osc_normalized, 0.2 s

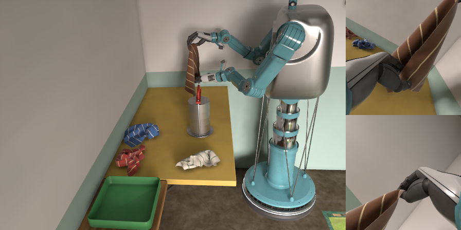R 597 -86 380, 79 23 -57, 50 32 81, 0, tips 15 43 123, 22 52 125, 5 53 124. L 544 -89 163, 67 -64 -38, -69 -72 0, 25, tips 16 -28 124, 21 -67 125, 4 -69 125. Base. Camera 118 1585 865, 31 -82 -48, -95 -31 -8

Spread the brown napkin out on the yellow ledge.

[0.000, 0.000, 0.000, 0.000, 0.000, 0.000, 1.00, 0.000, 0.000, 0.000, 0.000, 0.000, 0.000, 0.000, 0.000, 0.000, 0.000, 0.000, 0.000, 0.000, 0.000, 0.000, 0.70, 0.000, -0.011, -0.005, 0.000, 0.019, 0.000, 0.000, 0.050, -0.003, 0.000, 0.000, 0.000]
